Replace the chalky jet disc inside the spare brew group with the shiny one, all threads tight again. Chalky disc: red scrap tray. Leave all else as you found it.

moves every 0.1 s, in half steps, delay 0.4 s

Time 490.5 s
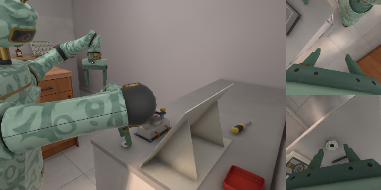C518 R484601410522597511455500589065e494531338 L441558466500600500402500518080e385522507

hold
R500502500500500500493
hold
hold
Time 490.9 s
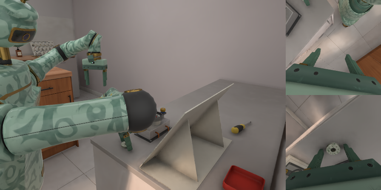C518 R484606409522597511455500589065e495534338 L441558466500600500402500518080e385522507

R500502500500500498493
hold
R500502498498500500493
hold
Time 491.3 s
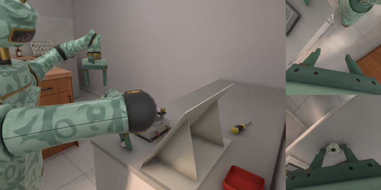C518 R484606409522597511455500589058e495535337 L441558466500600500402500518080e385522507

R500502498500500500493
hold
R500502498500500498493
hold
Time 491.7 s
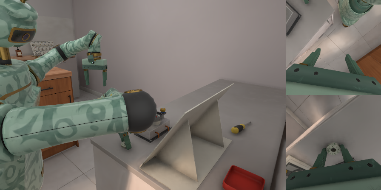C518 R484606410522597511455500589044e495535337 L441558466500600500402500518080e385522507

hold
R495480494
R495454486
R497432472
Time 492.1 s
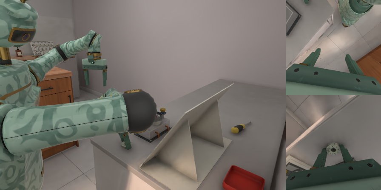C518 R484606410523597512455500589044e495535337 L441558466500600500402500518080e385522507

R503426455498500502500
R515430436
R522440423
R525444417500502500500
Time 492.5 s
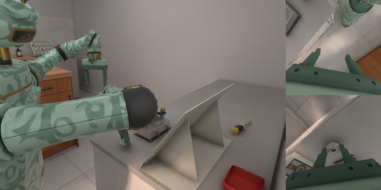C518 R483600408523597512455500589043e495532336 L441558466500600500402500518080e385522507

R525444415
R525444415
R527446417e472472408
R527444415498502502500
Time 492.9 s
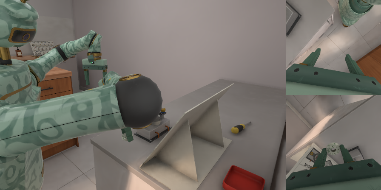C518 R487586394522597511455500589043e495523321 L441558466500600500402500518080e385522507

R525444415
R525448415
R529454416
R534462418
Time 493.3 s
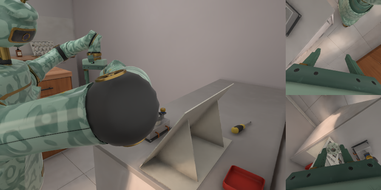C518 R492575376522597511456500590043e491518301 L441558466500600500402500518080e385522507

R536472422
R540486423500502498500
R545498427502502496500
R551512430
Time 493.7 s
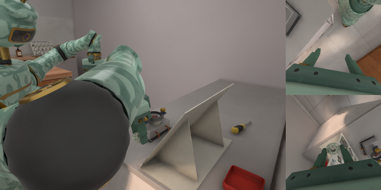C518 R498565358522597511456500590043e483516282 L441558466500600500402500518080e385522507

R555526434502500496500
R560538435501500494500
R562544441501502492500
R563548453501502492500
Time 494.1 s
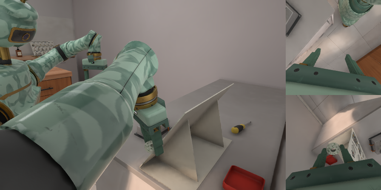C518 R507563343523596512457499590043e475520269 L441558466500600500402500518080e385522507

R565546467501502494500
R563540483501500494500e505506506
R560534496503500494500
R555526506503500494500
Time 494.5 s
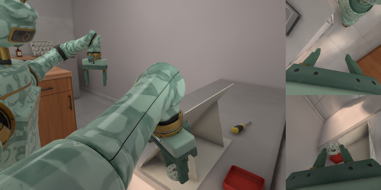C518 R520571330527595513457500590043e470528262 L441558466500600500402500518080e385522507

R554522514501502494500
R553520525
R554518533502500496500
R554516538504500496500
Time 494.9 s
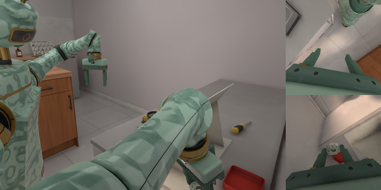C518 R533579328530594515457499590043e471530262 L441558466500600500402500518080e385522507

R555514544503500494500
R553512549
R554514551502500496500
R556514550502500496500
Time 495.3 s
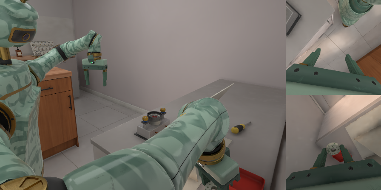C518 R545584333533593516458500591043e478530269 L441558466500600500402500518080e385522507

R554512551502500496500e533502565
R554512551502502496500
R551512549502502496500
R540508540502500496500
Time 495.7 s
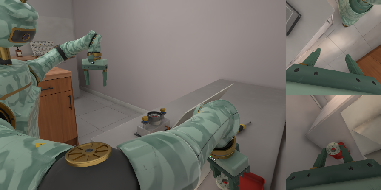C518 R557587343535592517458499591043e486531281 L441558466500600500402500518080e385522507

R527504527502500496500
R514502515
hold
hold
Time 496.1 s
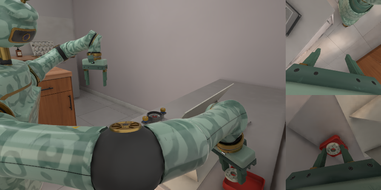C518 R568590353536592517459499591043e493533295 L441558466500600500402500518080e385522507

hold
hold
hold
hold
R498496500
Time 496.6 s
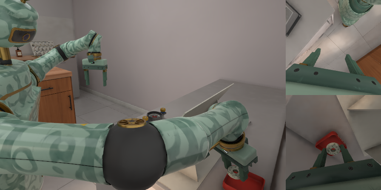C518 R571591356538591518459499591043e494534300 L441558466500600500402500518080e385522507

hold
R500496500
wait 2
R512506503
R529514507
R541522510
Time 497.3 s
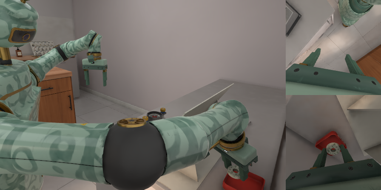C518 R571591356538591518459499591043e494534300 L441558466500600500402500518080e385522507

R543526510
R531532505
R516536502
R506532499
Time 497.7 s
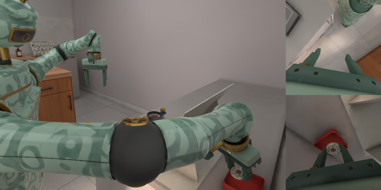C518 R575593357537591518459499591043e495535304 L441558466500600500402500518080e385522507

R502526500
hold
R498502500
hold
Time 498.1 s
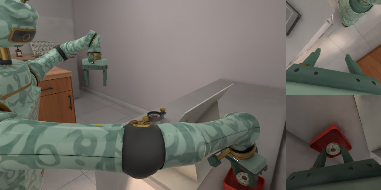C518 R581600358537591518459499591043e497541313 L441558466500600500402500518080e385522507

hold
R500498500
R500500500
R498504500
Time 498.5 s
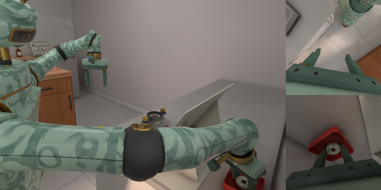C518 R581603358538591518459499591043e497543314 L441558466500600500402500518080e385522507

R498506500
R500506498
R500498500
hold
hold
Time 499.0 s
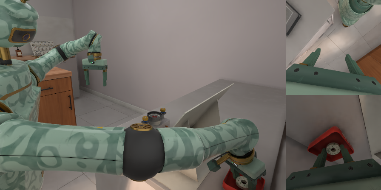C518 R581604358538591518459499591043e497544314 L441558466500600500402500518080e385522507

hold
hold
hold
R498498498500500500510
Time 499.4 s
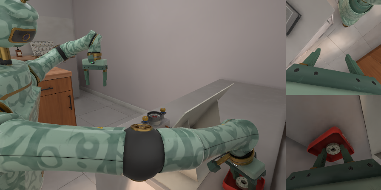C518 R581604358538591518459499591043e497544315 L441558466500600500402500518080e385522507

R498498498500500500508
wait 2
R498494500
R496476496
R493458493
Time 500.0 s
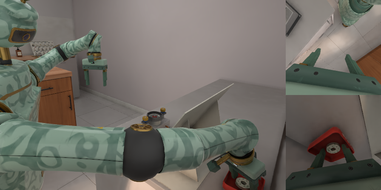C518 R581604358538591518459499591051e497544314 L441558466500600500402500518080e385522507

R489446487
R478450482500500500514
R462458468500500502500
R445468456
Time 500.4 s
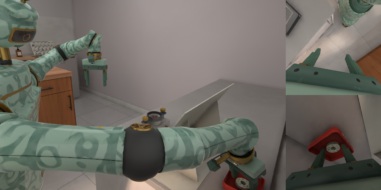C518 R581602358538591518459499591051e497543313 L441558466500600500402500518080e385522507

R436474450498500504500
R432478449
R432480449498500504500
R432480449498500504500
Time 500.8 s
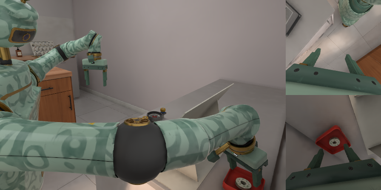C518 R576592354538591518459500591065e495536304 L441558466500600500402500518080e385522507

R434480451498500504500
R443484458498500504500
R458488468498500504500
R474492481
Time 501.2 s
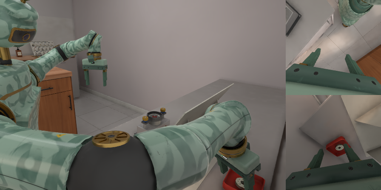C518 R562587343536592517459500591065e489532285 L441558466500600499402500518080e385522507

R489496491
hold
hold
hold
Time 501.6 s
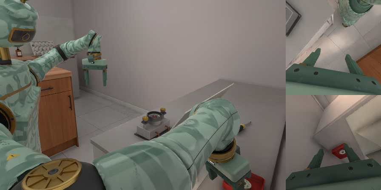C518 R551584334535592516459500591065e481531274 L441558466500600500402500518080e385522507

hold
hold
hold
hold
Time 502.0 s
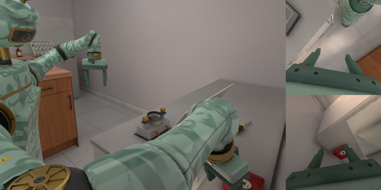C518 R549583333534593515459500591065e480531272 L441558466500600500402500518080e385522507

hold
hold
hold
hold
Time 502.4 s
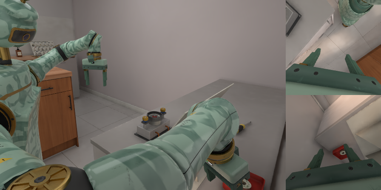C518 R549583333534593515459500591065e480531272 L441558466500600500402500518080e385522507

hold
hold
hold
hold
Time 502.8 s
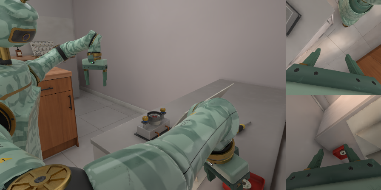C518 R549583333534593515459500591065e480531272 L441558466500600500402500518080e385522507

done
